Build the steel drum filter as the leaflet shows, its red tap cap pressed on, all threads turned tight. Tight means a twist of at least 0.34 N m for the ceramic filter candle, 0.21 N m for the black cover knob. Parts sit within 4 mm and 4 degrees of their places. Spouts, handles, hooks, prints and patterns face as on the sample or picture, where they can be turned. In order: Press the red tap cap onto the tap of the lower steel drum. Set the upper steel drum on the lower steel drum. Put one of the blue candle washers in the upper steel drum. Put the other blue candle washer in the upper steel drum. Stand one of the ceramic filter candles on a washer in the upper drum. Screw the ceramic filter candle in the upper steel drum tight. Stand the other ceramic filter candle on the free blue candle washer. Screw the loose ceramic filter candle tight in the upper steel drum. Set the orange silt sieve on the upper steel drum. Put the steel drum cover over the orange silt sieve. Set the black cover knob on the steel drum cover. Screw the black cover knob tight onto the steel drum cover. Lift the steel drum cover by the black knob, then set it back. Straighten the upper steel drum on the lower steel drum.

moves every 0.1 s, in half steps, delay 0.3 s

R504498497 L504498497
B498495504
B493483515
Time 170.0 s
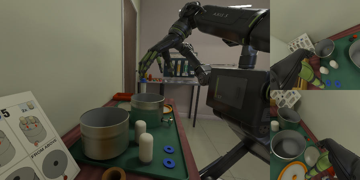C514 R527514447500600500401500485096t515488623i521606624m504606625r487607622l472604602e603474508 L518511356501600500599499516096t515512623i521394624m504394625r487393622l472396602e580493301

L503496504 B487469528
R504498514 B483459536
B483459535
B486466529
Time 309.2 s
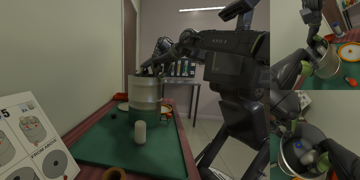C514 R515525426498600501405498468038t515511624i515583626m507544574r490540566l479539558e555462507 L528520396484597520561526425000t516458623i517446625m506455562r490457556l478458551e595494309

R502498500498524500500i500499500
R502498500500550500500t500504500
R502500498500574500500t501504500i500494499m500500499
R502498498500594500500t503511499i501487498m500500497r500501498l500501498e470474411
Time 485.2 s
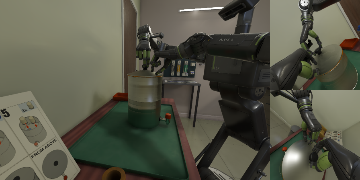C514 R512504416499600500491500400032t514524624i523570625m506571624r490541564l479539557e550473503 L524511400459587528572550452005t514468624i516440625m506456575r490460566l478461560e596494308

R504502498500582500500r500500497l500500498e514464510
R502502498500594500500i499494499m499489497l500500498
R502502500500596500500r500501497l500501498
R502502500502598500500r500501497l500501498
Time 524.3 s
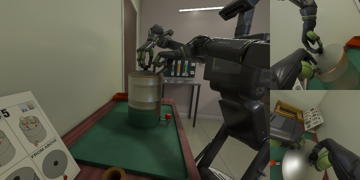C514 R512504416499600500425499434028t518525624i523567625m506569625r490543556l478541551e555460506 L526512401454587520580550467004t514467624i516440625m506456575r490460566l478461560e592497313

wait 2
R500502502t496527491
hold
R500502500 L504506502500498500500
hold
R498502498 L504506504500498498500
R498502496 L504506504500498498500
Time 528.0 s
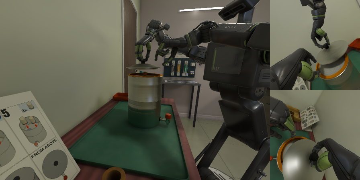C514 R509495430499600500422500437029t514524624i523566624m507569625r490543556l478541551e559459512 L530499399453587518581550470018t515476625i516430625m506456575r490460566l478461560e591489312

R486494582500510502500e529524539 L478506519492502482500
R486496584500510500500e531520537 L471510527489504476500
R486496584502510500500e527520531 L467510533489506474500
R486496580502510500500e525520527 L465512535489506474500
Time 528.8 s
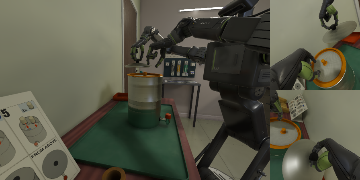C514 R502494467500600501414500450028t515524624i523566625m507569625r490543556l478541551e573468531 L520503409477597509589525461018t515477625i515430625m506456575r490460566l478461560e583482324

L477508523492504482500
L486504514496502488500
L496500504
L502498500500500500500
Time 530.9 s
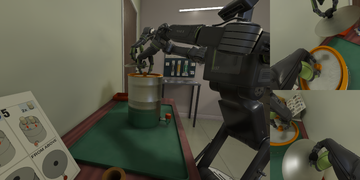C514 R501494470500600501413500450028t517524624i523566625m507569625r490543556l478541551e574470532 L512514416500600500590500456018t515477625i515430625m506456575r490460566l478461560e575482342

R502496498 Lt500494500i500505500
Lt500495500i500505500
Lt500496500i501505500
Lt500498500i501506500
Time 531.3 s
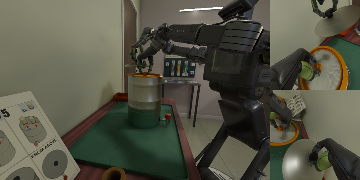C514 R501494470500600501413500450028t516524624i523566625m507569625r490543556l478541551e574470532 L512514416500600500590500456013t515473625i515433625m506456574r490460566l478461560e575481342

Lt500501500i501506500
Lt500495499i500504499
Lt501486496i501511496m500500497r500500498l501500498
Lt502477493i503517493r500500497
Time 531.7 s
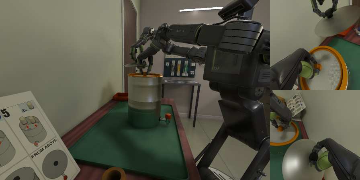C514 R501494470500600501413500450028t516524624i523566625m507569625r490543556l478541551e574470532 L512514416500600500590500456007t515469625i516438626m506456575r490460566l478461560e575481342

Lt503477492i504519492m500500497l501500497
Lt503477492i504520492m500500497r500500497l501500497
Lm500500497r500500497
Li501521491m500500497r500500497l501500498
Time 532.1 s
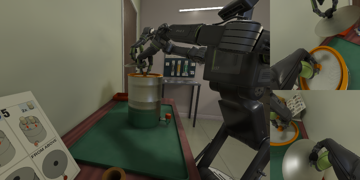C514 R501494470500600501413500450028t516524624i523566625m507569625r490543556l478541551e574470532 L512514416500600500590500456005t515468625i516440625m506456572r490460564l479461558e575481342

Lm500500497r500500497l500500498
hold
Li504520492m500500497r500499497l500500498
hold
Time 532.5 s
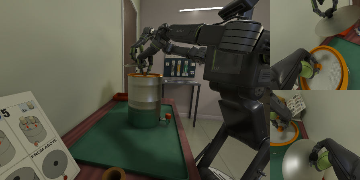C514 R501494470500600501413500450028t516524624i523566625m507569625r490543556l478541551e574470532 L512514416500600500590500456004t516467625i517441625m507456569r490460561l480461555e575481342

Lm500500497l500499498
hold
Lm500499498r499499499
hold
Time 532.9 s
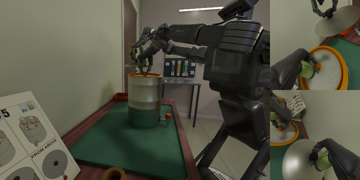C514 R501494470500600501413500450028t516524624i523566625m507569625r490543556l478541551e574470532 L512514416500600500590500456004t516467625i517441625m507456565r491459558l479461553e575481342

Lr499499499l500499499
L502492498
L504484498
L504476498r500498499l500499500
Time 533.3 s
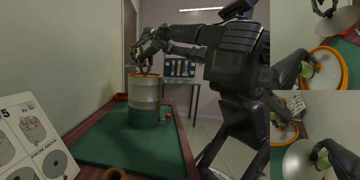C514 R501494470500600501413500450028t516524624i523566625m507569625r490543556l478541551e574470532 L512514416500600500590500456004t515467625i518441626m507455563r490459557l479460552e575481342

L504468498
L504456498
L504448500
L504454498
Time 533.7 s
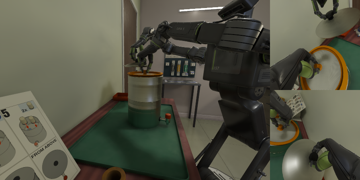C514 R501494470500600501413500450028t516524624i523566625m507569625r490543556l478541551e574470532 L512511416500600500590500456004t515467625i518440626m507455563r490457556l478458551e575480343

L504466498t504477491
L504482498
hold
hold
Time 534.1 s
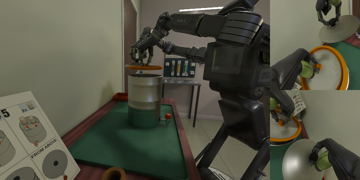C514 R501494470500600501413500450028t516524624i523566625m507569625r490543556l478541551e574470532 L512502416500600500590500456004t515467625i518440626m507455563r490457555l478458551e575475344

L504506498
L504518496
L504532496t505478492
L506540496
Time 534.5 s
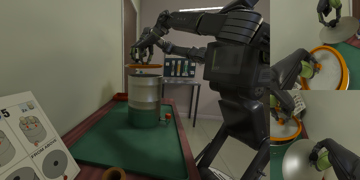C514 R501494470500600501413500450028t516524624i523566625m507569625r490543556l478541551e574470532 L512501416500600500590500456004t516467624i518440626m507455563r490457555l478458551e575474345

L504538498
L504532498
L504524498
L504518498
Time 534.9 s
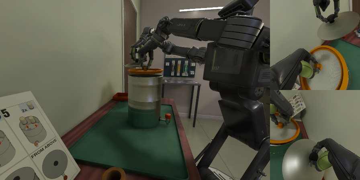C514 R501494470500600501413500450028t516524624i523566625m507569625r490543556l478541551e574470532 L512508416500600500590500456004t517467624i518440626m507455563r490457555l478458551e575478343

L504510500
L504506500t502483495i501516494
Lt501494498i500506498
Rt499525493i499491498 Lt500501500i500499500
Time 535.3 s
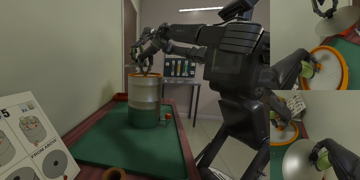C514 R501494470500600501413500450028t516524624i523566625m507569625r490543556l478541551e574470532 L512514416500600500590500456004t517467624i518440626m507455563r490457555l478458551e575482342

Lt500503500i500497500
L502500498t500505500i500495500
Lt499507500i499493500m500501505r500502504l501502503
Rt502524493i499493498 Lt499505500m500500506l500501503
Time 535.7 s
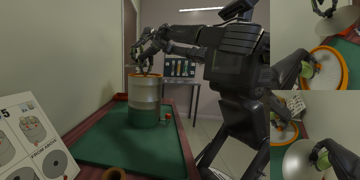C514 R501494470500600501413500450029t515524625i523566625m507569625r490543556l478541551e574470532 L512514416500600500590500456007t517469625i517439626m507455563r490457555l478458551e575482342

Rt502523493m499486494 Li498498500m500500506r500502507l501502505
Rt502522494m499486495 Lt499500500m500500506r500500504l500501503
Lm500500502r500500502l500500502
Rt502523493 Lm500500502r500500502l500500502
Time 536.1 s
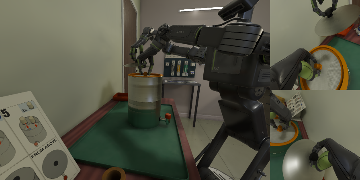C514 R501494470500600501413500450029t514524625i524566625m507569625r490543556l478541551e574470532 L512515416500600500590500456016t516475625i516432626m507456568r490459559l478460554e575482342

L504496498m500500502r500500502
L504492498m500501503e500490502
L504482498r500500502l501500501
L502470496l501500501
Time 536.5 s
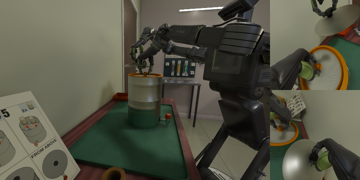C514 R501494470500600501413500450029t515524625i524566625m507569625r490543556l478541551e574470532 L512515416500600500590500456016t516475625i515432626m507456571r490459563l478460557e575482342

L504458486504498498500
Rt501524493i499491498m499485494 L503452472508494498500r500501501l500500501
L505466446516488498500
R504496494 L504486424524482495500t499494500i500506500
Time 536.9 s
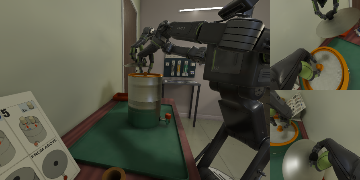C514 R501494470500600501413500450029t515524625i524566625m507569625r490543556l478541551e574469532 L512510415500600501590500456015t516475625i515432626m507457574r490459565l479461559e575480342

R506496484 L504500412528480493500
R509496472502498500500 L504502408528478493500t500494500i501507500e534530429
R513496452502494500500t501522493i498492497m500486494 L504500412528478493500t500494500i501506500e538526433
R518498434500492500500 L506502416528480493500t500495500
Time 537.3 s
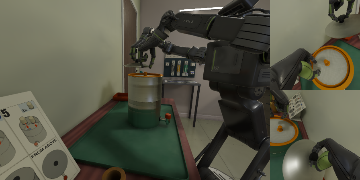C514 R501494470500600500413500450028t515524625i524566625m506569625r490543556l478541551e574469532 L512505403502599515594503466011t515472625i515435626m507457574r490460566l478461559e578480333

R520498423498492502500 L506514428528480493500t500494498i500506498
R520500419500492500500t502526492m499485494 L505536444528480493500t500498500i500501500
R518496420500490500500t502528491i499490497e471474461 L503556474524482493500
R518498420500490500500m499484494e473474461 L502574498522484495500
